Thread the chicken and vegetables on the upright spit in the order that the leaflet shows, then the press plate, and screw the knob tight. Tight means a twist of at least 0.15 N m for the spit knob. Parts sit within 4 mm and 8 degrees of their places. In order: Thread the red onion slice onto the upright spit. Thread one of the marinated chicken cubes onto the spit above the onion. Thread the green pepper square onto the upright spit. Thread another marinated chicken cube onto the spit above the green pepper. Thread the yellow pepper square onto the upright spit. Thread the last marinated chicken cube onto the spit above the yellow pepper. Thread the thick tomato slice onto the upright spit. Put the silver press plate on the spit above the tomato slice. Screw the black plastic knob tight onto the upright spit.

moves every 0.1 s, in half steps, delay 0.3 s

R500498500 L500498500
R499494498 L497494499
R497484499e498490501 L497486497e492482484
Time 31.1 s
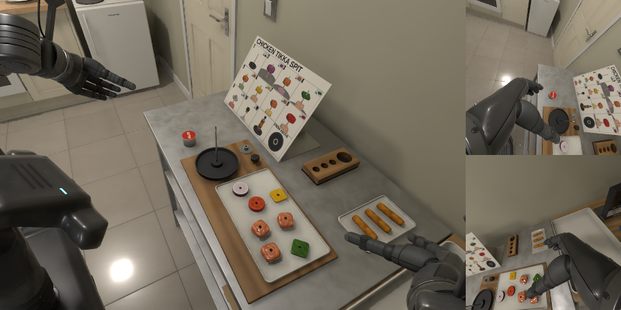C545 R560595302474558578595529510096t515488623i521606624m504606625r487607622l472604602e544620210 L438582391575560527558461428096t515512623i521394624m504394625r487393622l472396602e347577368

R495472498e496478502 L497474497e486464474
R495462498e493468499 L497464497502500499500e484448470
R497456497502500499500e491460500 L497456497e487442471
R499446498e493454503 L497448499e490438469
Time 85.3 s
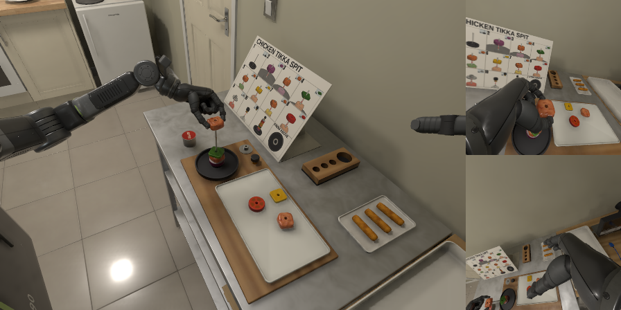C545 R561543302474558578595529511096t515488623i521606624m504606625r487607622l472604602e538567210 L489620408549561438422500437024t515480625i515427626m506455563r490458556l478458551e379615387

L499578498
L497570499
L497554499
L497536499e499508494
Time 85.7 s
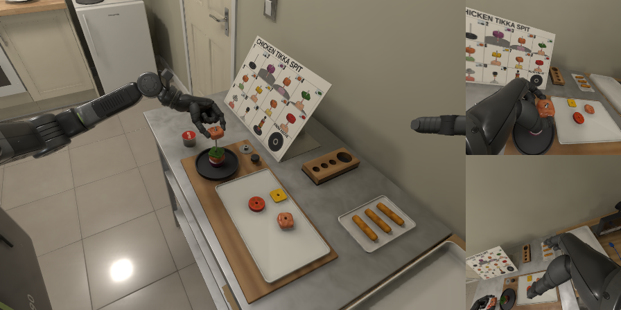C545 R561543302474558578595529511096t515488623i521606624m504606625r487607622l472604602e538567210 L489633407549561438422500437024t515480625i515427626m506455563r490458556l478458551e379620384

L499520498t501494499i501506499
L499506498t500499500i500501500
Lt500501500i500499500
Lt500502500i500498500
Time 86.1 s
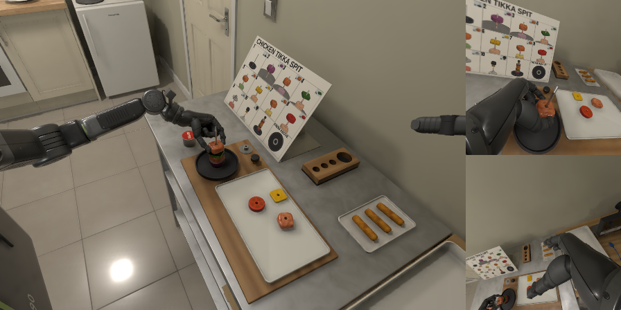C545 R561543302474558578595529511096t515488623i521606624m504606625r487607622l472604602e538567210 L489644408549561438422500437024t515480625i515427626m506455563r490458556l478458551e379622382

Lt500502500i500498500
Lt500503500i500497500
Lt500507500i500493500m500501504r500500503l500501503
Lm500500506r500501504
Lm500500506r500503505l501502506
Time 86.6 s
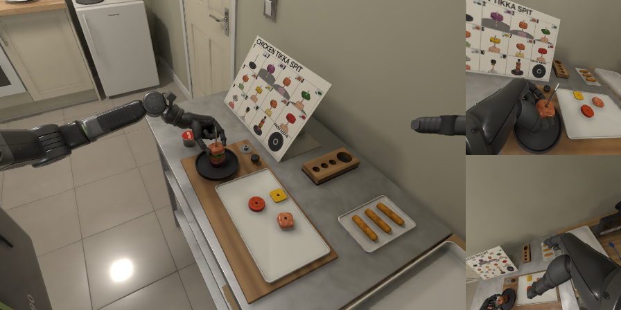C545 R561543302474558578595529511096t515488623i521606624m504606625r487607622l472604602e538567210 L489644407549561438422500437028t515483625i515424626m506455563r490458556l478458551e379623382

Lm500500506r500501505l500501503
Lm500501505r500500504l501502503
Lr500499503l501501503
Lm500500502r500500502
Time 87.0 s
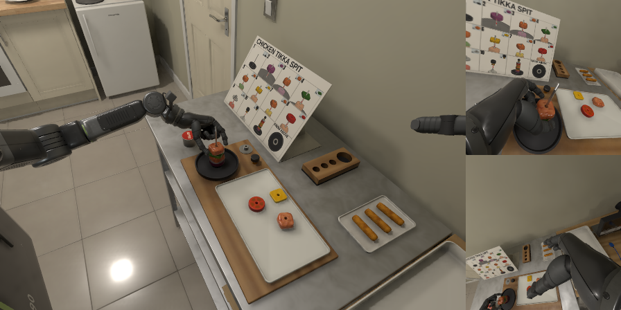C545 R561543302474558578595529511096t515488623i521606624m504606625r487607622l472604602e538567210 L489644407549561438422500437038t515489625i515417626m506456569r490460561l478460555e379623382

Lr500500502
Ll500500501
L492494506
L483486517
L466476518501498502500
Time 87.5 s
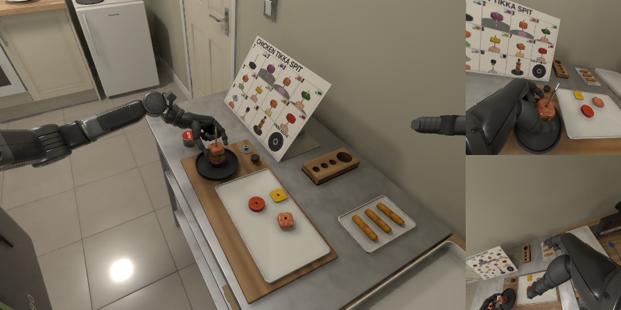C545 R561543302474558578595529511096t515488623i521606624m504606625r487607622l472604602e538567210 L489644407549561438422500437038t515490625i515417626m506457574r490459566l479461559e379623382

L449464508501494502500
L443460478502488504500t500499500
L449464438503484505500
L462472409502480508500
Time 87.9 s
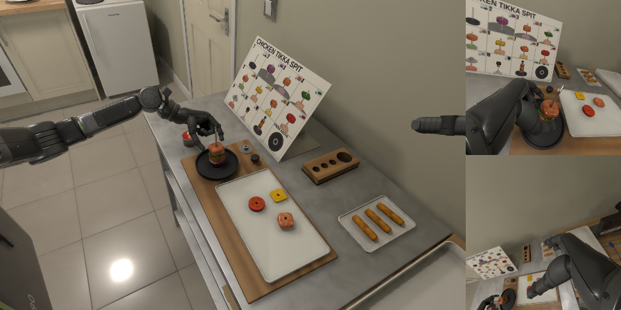C545 R561543302474558577595529511096t515488623i521606624m504606625r487607622l472604602e538567210 L482640410550562440423499436038t515490625i515417626m506456574r490459566l479461559e373620383

L479478397502476508500
L500486405502474510500
L522496424502470510500
L543504445503466512500
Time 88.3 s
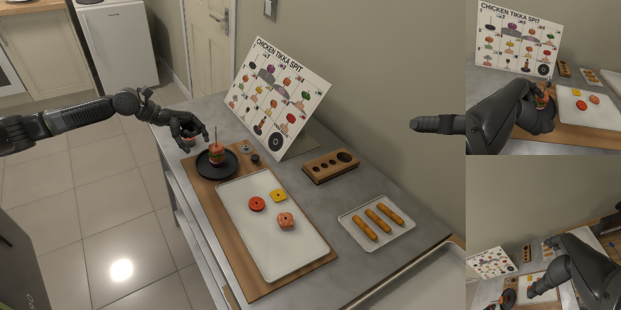C545 R560543302474558578595529511096t515488623i521606624m504606625r487607622l472604602e538567210 L474634395555566449434497425037t515489625i515417626m506456574r490459566l479461559e356613381

L557508460505466511500
L566512471505466511500
L571516478503466512500
L577518480503466512500
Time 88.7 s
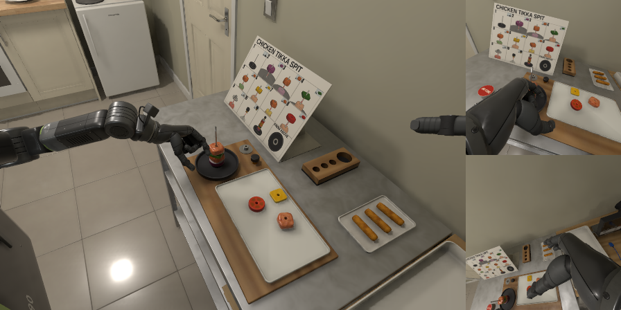C545 R560543302474558578595529510096t515488623i521606624m504606625r487607622l472604602e538567210 L484635382560573466456495410037t515489625i515417626m506456574r490459566l479461559e367625376

L577518482506466513500
L576520482506466513500
L576520482505466511500
L576520482505466511500
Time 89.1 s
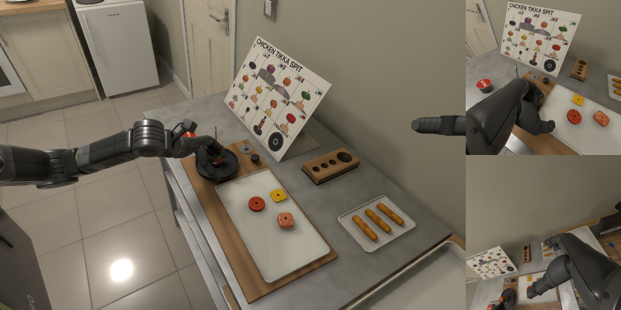C545 R561543302474558578595529510096t515488623i521606624m504606625r487607622l472604602e538567210 L499639379560578481477494403037t515489625i515417626m506456574r490459566l479461559e393635369

L577518482505466511500
L574518483505468511500
L570518485505470511500e600472458
L557518489504474509500
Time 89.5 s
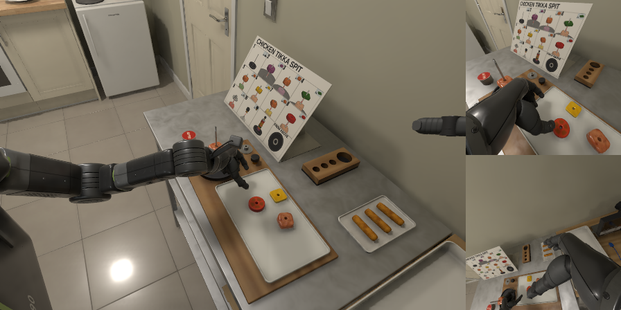C545 R561543302474558578595529510096t515488623i521606624m504606625r487607622l472604602e538567210 L515644376556583498502496400037t515489625i515417626m506456574r490459566l479461559e417636359

L534516493503482505500
L515512495501492502500
hold
L498500501500500500500
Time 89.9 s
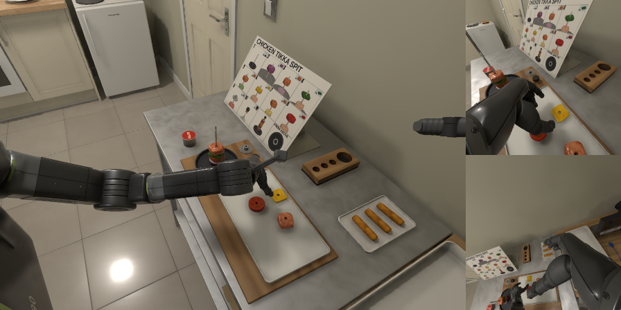C545 R561543302474557578595529510096t515488623i521606624m504606625r487607622l472604602e538567210 L528648374549586510521500402037t515489625i515417626m506456574r490459566l479461559e434631352

hold
hold
L510510502
L522524505
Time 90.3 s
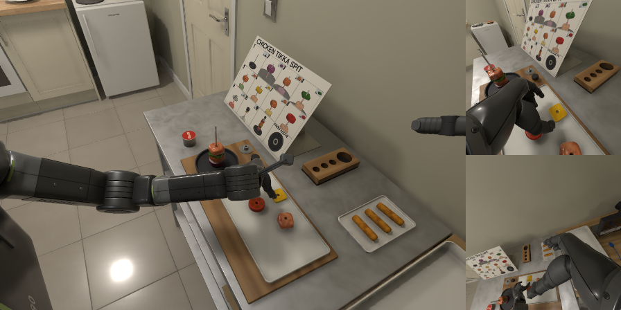C545 R561543302474558578595529511096t515488623i521606624m504606625r487607622l472604602e538567210 L528649374549587511522500402037t515489625i515417626m506456574r490459566l479461559e435631351

L531540505e521480503
L532550507e522474514
L519544509e514480511
L506530504e507490506
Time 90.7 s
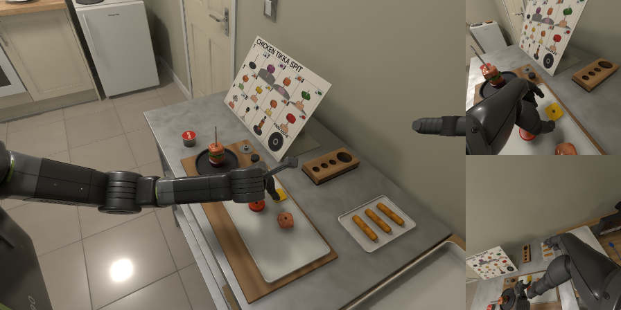C545 R561543302474557578595529511096t515488623i521606624m504606625r487607622l472604602e538567210 L533655374549587511522500402037t515489625i515417626m506456574r490459566l479461559e437629350

L498512501
hold
L496502500
Lt499498500i500502500
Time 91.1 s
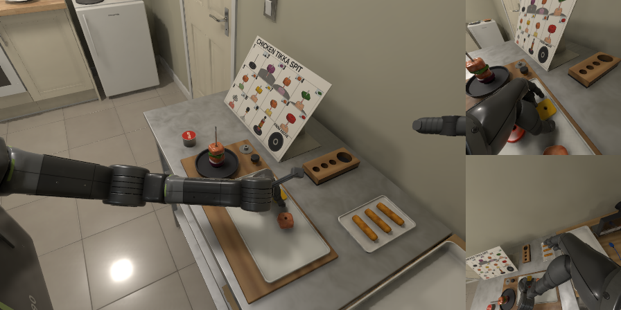C545 R561543302474558578595529511096t515488623i521606624m504606625r487607622l472604602e538567210 L536661375549587511522500402037t516489625i515417626m506456574r490459566l479461559e439626352

Lt499492500i500508500
Lt499489500i500511500
Lt499489500i500512500
Lt499490500i500511500
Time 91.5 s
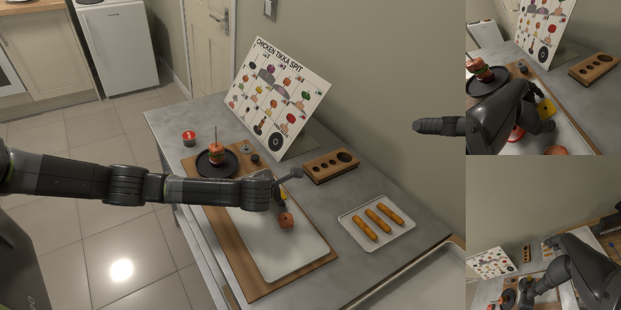C545 R561543302474557578595529511096t515488623i521606624m504606625r487607622l472604602e538567210 L536661375549587511522500402035t516488625i515419626m506456574r490459566l479461559e439626352

Lt499500499i500503499
Lt499498499i500505499m500500498r500500498l500499499
L496500500m500500497r500500497l500499498
L496488500t499494499i500507499m500500497l500500497
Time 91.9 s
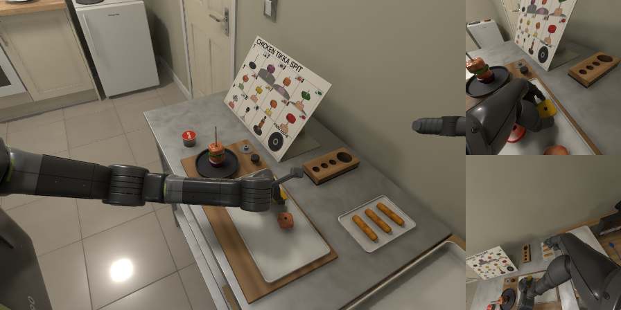C545 R561543302474557578595529511096t515488623i521606624m504606625r487607622l472604602e538567210 L536661375549587511522500402025t516481624i515427626m507456573r490459565l479461559e439626352

L494470501m500500497r500500497l500500498
L486442509500502500500
L473424517500506500500
L453420533500510500500t501495499m500500499r500499499l501499499e464494554
L436424543500514500500
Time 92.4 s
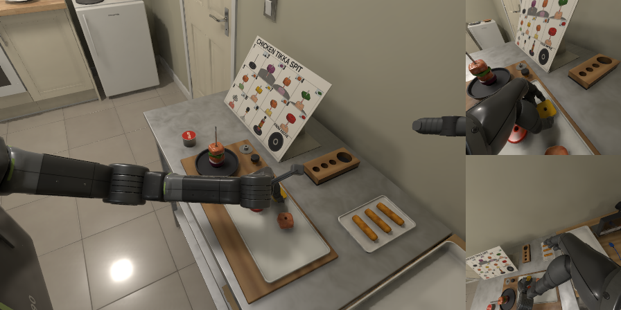C545 R561543302474557578595529511096t515488623i521606624m504606625r487607622l472604602e538567210 L535656376549587511521500402024t515481624i515428626m507456570r490459562l478461556e439626354

L427426552500516500500
L424430551498518501500
L424428551500518500500e434484562
L424426551500518500500
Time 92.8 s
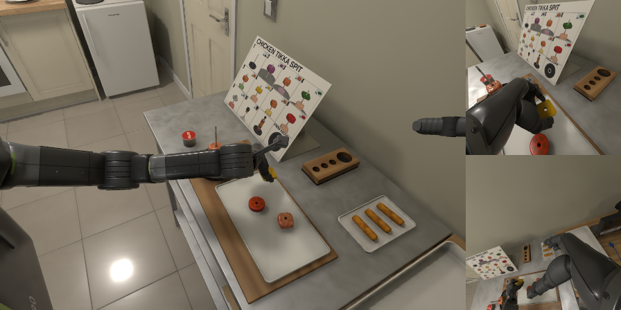C545 R561543302474558578595529511096t515488623i521606624m504606625r487607622l472604602e538567210 L523639384550587506512500401024t515481624i515428626m507456569r490459561l479460555e428625366

L426426550500518500500
L426430550500518500500
L423438553500516500500
L424452551500512500500e429476537
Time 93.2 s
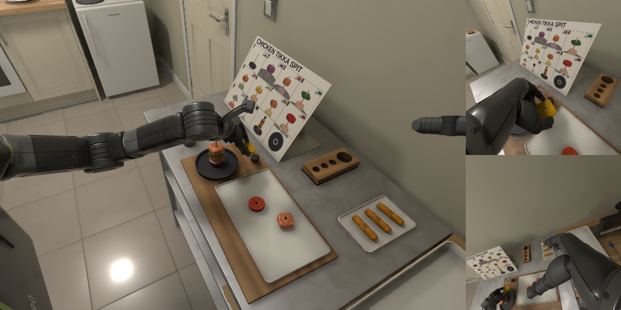C545 R561543302474557578595529511096t515488623i521606624m504606625r487607622l472604602e538567210 L506623395550587499497500400024t515481624i515428626m507456569r490459561l479460555e414621378

L434476544500508500500e433484527
L447498533e442494514
L469512519
L488514508
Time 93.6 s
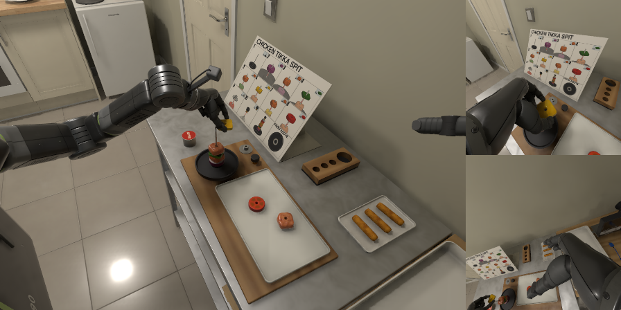C545 R561543302474557578595529511096t515488623i521606624m504606625r487607622l472604602e538567210 L493615404550587495490501401024t516481624i515428626m507456569r490459561l479460555e400617386

hold
L499502498
hold
hold
